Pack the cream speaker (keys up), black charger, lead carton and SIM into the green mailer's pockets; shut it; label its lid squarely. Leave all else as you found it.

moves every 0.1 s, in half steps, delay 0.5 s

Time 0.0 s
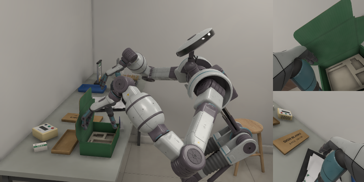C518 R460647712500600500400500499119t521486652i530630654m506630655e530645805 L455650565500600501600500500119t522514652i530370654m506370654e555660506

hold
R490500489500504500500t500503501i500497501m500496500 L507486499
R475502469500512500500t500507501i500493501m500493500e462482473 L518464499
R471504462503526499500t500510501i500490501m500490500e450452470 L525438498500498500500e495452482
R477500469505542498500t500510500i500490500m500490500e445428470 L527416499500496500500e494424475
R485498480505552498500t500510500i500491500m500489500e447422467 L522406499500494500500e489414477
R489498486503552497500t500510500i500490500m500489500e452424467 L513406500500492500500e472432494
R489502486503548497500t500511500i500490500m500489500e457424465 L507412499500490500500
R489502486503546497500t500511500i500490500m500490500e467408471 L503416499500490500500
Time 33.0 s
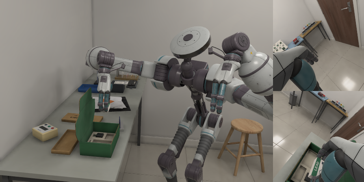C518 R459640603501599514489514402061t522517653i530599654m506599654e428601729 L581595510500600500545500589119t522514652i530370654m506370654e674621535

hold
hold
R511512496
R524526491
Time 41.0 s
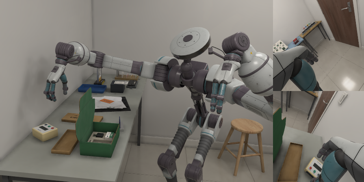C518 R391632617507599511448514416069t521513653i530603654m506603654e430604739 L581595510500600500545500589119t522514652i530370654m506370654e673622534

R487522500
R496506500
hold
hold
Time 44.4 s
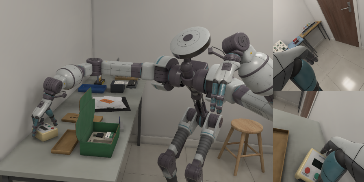C518 R372679609508599509436512424085t521486652i521629653m508554593e427615731 L581595510500600500545500589119t522514652i530370654m506370654e674621535

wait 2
R500500500500502500500t500507502i500493502
Rt500510502i500489502
Rt500512501i500487501
Rt500512500i500489500
Rt500510500i500498500
Rt500503501i500495501
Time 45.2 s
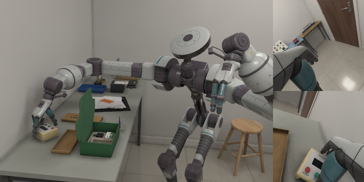C518 R372678610508599509436512424085t521486652i521629653m508554593e427615731 L581595510500600500545500589119t522514652i530370654m506370654e674621535

Rt501512502i501485502m501500497
Rt501520502i502475502m501499496
R498494499t501524501i502474501m500500496
R500470500t500525501m500500496
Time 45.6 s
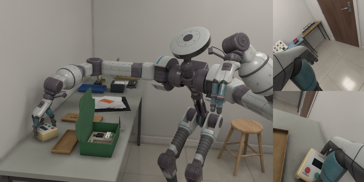C518 R372678610508599509436512424066t521498653i521616654m508554593e427615731 L581595510500600500545500589119t522514652i530370654m506370654e674621535

R502442501m500500496
R509410500m500500496
R519392498m500500496
R535392492
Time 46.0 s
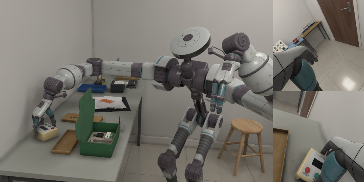C518 R372678610508599509436512424065t522499654i522615655m509554590e427615731 L581595510500600500545500589119t522514652i530370654m506370654e674621535

R546404491t501525501m500500496e502466496 Le498500499
R545426492503500499500
R533448495
R517474497t502524501m500502498
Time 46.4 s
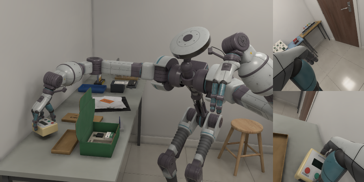C518 R372668610508599509435512425064t521499654i522614655m509554585e427612732 L580595510500600500545500589119t522514652i530370654m506370654e674621535

R505492498
hold
hold
hold
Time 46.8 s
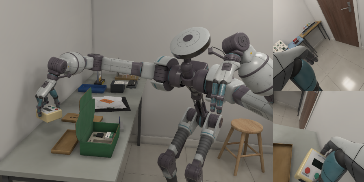C518 R381647608508599509435512425064t521499654i522615655m509554580e428606732 L581595510500600500545500589119t522514652i530370654m506370654e674621535

B500501499
B500503497
B499506495
B499508493
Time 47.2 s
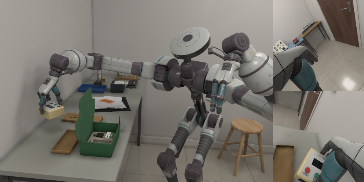C518 R383644608508599509435512425065t522499654i522614655m509556579e428605731 L581595510500600500545500589119t522514652i530370654m506370654e674621535

B499510490
B499512488
B498514486
B498516484
B498519482
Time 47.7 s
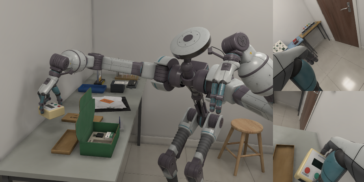C518 R383644609508599509435513425065t522499654i522614655m509556579e429605732 L580595510500600500546500589119t522514652i530370654m506370654e673621533

B498521480
B498523479
B498524477
B498526475
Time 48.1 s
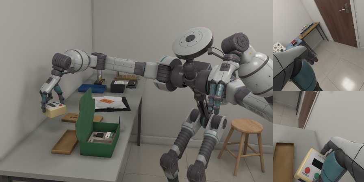C518 R384644614509599509432513428065t522499654i522614655m509556579e435605735 L578595508500600500549500587119t522514652i530370654m506370654e672621528

B498528473
B497530471
B497531470
B497532469
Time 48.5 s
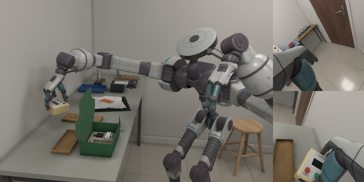C518 R388644622509599509428512432065t522499654i522614655m509556579e445605740 L575595505500600500554500584119t522514652i530370654m506370654e670621520

B497534468
B497535466
B497536465
B497537464
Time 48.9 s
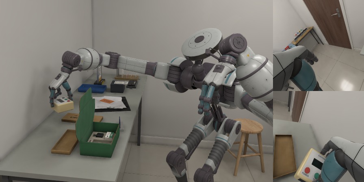C518 R392644633510599508423513438065t522499654i522614655m509556579e459605746 L569595501500600500560500580119t522514652i530370654m506370654e665621509

B497538464
B497539463
B497540462
B497540461
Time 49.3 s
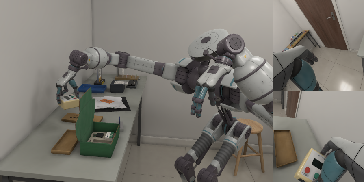C518 R399644646510599507417512445065t522499654i522614655m509556579e476605752 L562595498500600500568500573119t522514652i530370654m506370654e659621495

B497540461
B497541461
B497541461
B497541461
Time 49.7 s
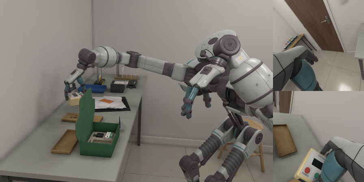C518 R408644659511599506412512455065t522499654i522614655m509556579e497605756 L555595494500600500576500566119t522514652i530370654m506370654e650621481

B496540461
B496540461
B497540461
B497540462
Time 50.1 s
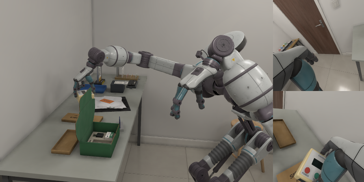C518 R420644673512599504407512466065t522499654i522614655m509556579e519605759 L546595491500600500583500556119t522514652i530370654m506370654e639621467

B497539463
B497538463
B497538464
B497537465
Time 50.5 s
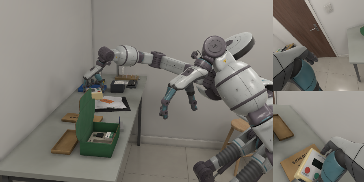C518 R433644684512599503404512477065t522499654i522614655m509556579e542605758 L536595490500600500589500546119t522514652i530370654m506370654e626621455

B497535466
B497534467
B497533469
B497531470
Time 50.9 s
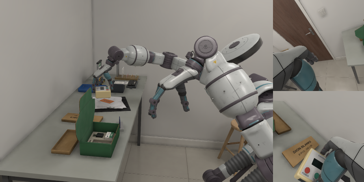C518 R447644694512599502402512488065t522499654i522614655m509556579e563605755 L527595489500600500593500536119t522514652i530370654m506370654e612621444

B498529471
B498528473
B498527475
B497525476
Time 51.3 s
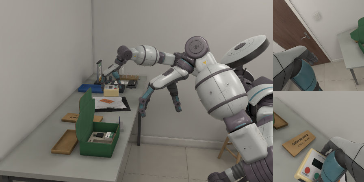C518 R460644702512599500401512498065t522499654i522614655m509556579e582605751 L519595489500600500597500526119t522514652i530370654m506370654e599621436

B497523478
B498521480
B498519482
B499517483
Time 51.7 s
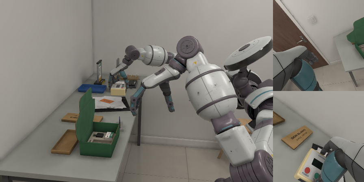C518 R472644707512599499401512507065t522499654i522614655m509556579e598605745 L512595490500600500599500517119t522514652i530370654m506370654e587621430

B499515486
B499512488
B498510490
B499508492
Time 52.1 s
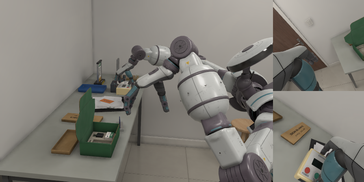C518 R482644710512599498402512513065t522499654i522614655m509556579e610605740 L507595491500600500599500511119t522514652i530370654m506370654e578621426

B499506494
B500504496
hold
hold
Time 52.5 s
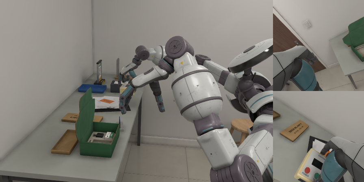C518 R488644712512599498402512518065t522499654i522614655m509556579e617605736 L503595492500600500600500506119t522514652i530370654m506370654e571621424

hold
R502498501
hold
hold
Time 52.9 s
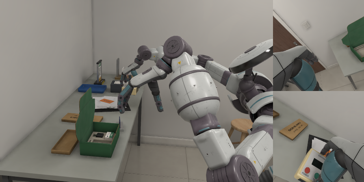C518 R491644713512599498403512520065t522499654i522614655m509556579e621605734 L502595493500600500600500504119t522514652i530370654m506370654e569621424

hold
R494500475
R488502446
R482502419500498500500
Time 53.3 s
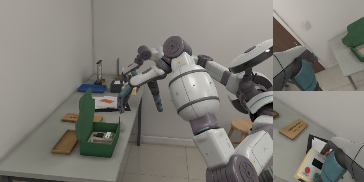C518 R491644713512599498403513520065t522499654i522614655m509556579e620605734 L502595493500600500600500504119t522514652i530370654m506370654e569621424

R478502404
R476504399500498500500e455488479
R475504398e451488477
R475504396499498502500e450488475
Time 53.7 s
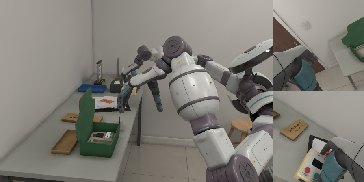C518 R490645710512599497403512520065t522499654i522614655m509556579e620605734 L502595493500600500600500504119t522514652i530370654m506370654e569621424

R477506397e448492474
R476504399500498500500e446488468
R476504399500496500500
R477504397
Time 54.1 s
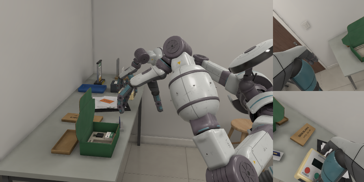C518 R485646690512599498403512519065t522499654i522614655m509556579e612604731 L502595493500600500600500504119t522514652i530370654m506370654e569621424

R477504397499498502500
R476504399
R476504399499498502500e440488453
R476504399e442486449
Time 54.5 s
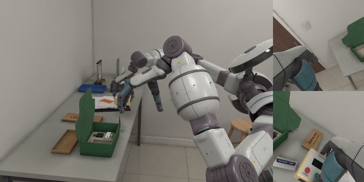C518 R480647668512599498402512517065t522499654i522614655m509556579e600602724 L502595493500600500600500504119t522514652i530370654m506370654e569621424

R477504397501498503500e443490447
R477506397e441494442
R476504399500498500500e441496437
R476502399500498500500e443492434
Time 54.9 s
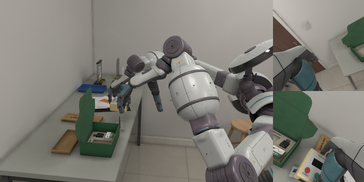C518 R475649645511599498402511516065t522499654i522614655m509556579e587601716 L502595493500600500600500504119t522514652i530370654m506370654e568621424

R476504399499498502500
R476504399
R476504399499498502500
R478504400
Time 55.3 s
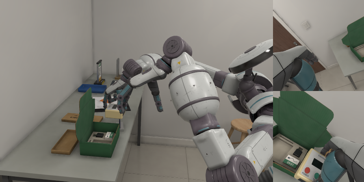C518 R470650623510599499402511515065t522499654i522614655m509556579e574598704 L502595493500600500600500504119t522514652i530370654m506370654e569621424

R480506405499498502500
R484504424
R489500447501498503500
R494498475
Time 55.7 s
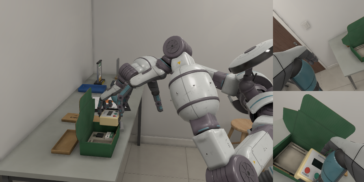C518 R464651601510599499401510513065t522499654i522614655m509556579e562598689 L502595493500600500600500504119t522514652i530370654m506370654e568621424

R499498493
hold
hold
R483518494
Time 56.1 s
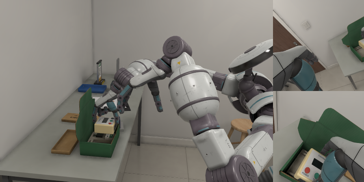C518 R460653583510599499401510512065t522499654i522614655m509556579e553598674 L502595493500600500600500504119t522514652i530370654m506370654e569621424

R467540489501500498500
R471558491e484520473
R483560494
R494552499
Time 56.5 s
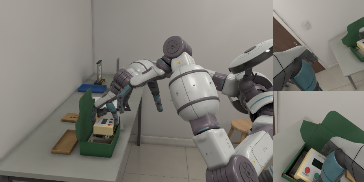C518 R460653581509600499401509512065t522499654i522614655m509556579e552598671 L502595493500600500600500504119t522514652i530370654m506370654e569621424

R497538501
R500522500
hold
hold
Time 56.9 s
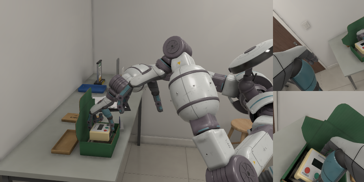C518 R455662579510599500401510512065t522499654i522614655m509556579e549601667 L502595493500600500600500504119t522514652i530370654m506370654e569621424

hold
hold
hold
hold
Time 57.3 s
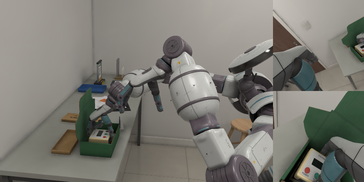C518 R454670579510599499401510512065t522499654i522614655m509556579e548606666 L502595493500600500600500504119t522514652i530370654m506370654e568621424

R501498503
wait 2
Rt502525501i501476500
hold
R501500498501502498500
R501504498
